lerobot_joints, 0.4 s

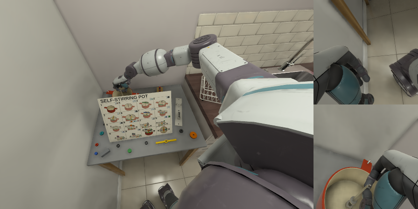R joints 90 43 -108 78 96 -24 -12, 806 -193 897, 6 6 -100, 74 67 8, 0, tips 24 45 133, 27 68 135, 9 56 79. L joints -37 18 -9 114 2 -55 19, 77 221 560, -45 -1 -89, -89 0 45, 30, tips 21 -33 153, 30 -83 154, 6 -83 155. Torso joints 558. Base. Head -36 51. Camera 104 -45 1533, 51 -37 -78, -59 -81 0
{"right_j1.pos": 89.8, "right_j2.pos": 42.5, "right_j3.pos": -107.9, "right_j4.pos": 78.0, "right_j5.pos": 96.4, "right_j6.pos": -23.5, "right_j7.pos": -11.5, "right_grip.pos": 0, "right_thumb_x.pos": 24.3, "right_thumb_y.pos": 45.5, "right_thumb_z.pos": 132.8, "right_index_x.pos": 27.4, "right_index_y.pos": 67.9, "right_index_z.pos": 135.3, "right_middle_x.pos": 8.8, "right_middle_y.pos": 56.0, "right_middle_z.pos": 79.0, "left_j1.pos": -37.4, "left_j2.pos": 17.7, "left_j3.pos": -9.3, "left_j4.pos": 113.6, "left_j5.pos": 2.3, "left_j6.pos": -54.9, "left_j7.pos": 19.0, "left_grip.pos": 25, "left_thumb_x.pos": 21.0, "left_thumb_y.pos": -33.1, "left_thumb_z.pos": 152.9, "left_index_x.pos": 29.6, "left_index_y.pos": -82.9, "left_index_z.pos": 154.4, "left_middle_x.pos": 6.0, "left_middle_y.pos": -83.3, "left_middle_z.pos": 154.9, "t1.pos": 558.2, "forward.pos": 0.0, "left.pos": 0.0, "turn_left.pos": 0.0, "pan.pos": -36.0, "tilt.pos": 51.0}

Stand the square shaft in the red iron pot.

{"right_j1.pos": 89.6, "right_j2.pos": 42.6, "right_j3.pos": -107.8, "right_j4.pos": 77.9, "right_j5.pos": 96.4, "right_j6.pos": -23.5, "right_j7.pos": -11.7, "right_grip.pos": 0, "right_thumb_x.pos": 25.5, "right_thumb_y.pos": 53.2, "right_thumb_z.pos": 129.5, "right_index_x.pos": 28.5, "right_index_y.pos": 60.9, "right_index_z.pos": 131.8, "right_middle_x.pos": 8.9, "right_middle_y.pos": 56.1, "right_middle_z.pos": 79.0, "left_j1.pos": -37.4, "left_j2.pos": 17.7, "left_j3.pos": -9.2, "left_j4.pos": 113.7, "left_j5.pos": 2.3, "left_j6.pos": -54.9, "left_j7.pos": 19.0, "left_grip.pos": 25, "left_thumb_x.pos": 21.0, "left_thumb_y.pos": -32.9, "left_thumb_z.pos": 153.0, "left_index_x.pos": 29.6, "left_index_y.pos": -83.6, "left_index_z.pos": 154.6, "left_middle_x.pos": 6.0, "left_middle_y.pos": -83.1, "left_middle_z.pos": 155.3, "t1.pos": 558.2, "forward.pos": -0.1, "left.pos": 0.0, "turn_left.pos": 0.0, "pan.pos": -36.0, "tilt.pos": 51.0}
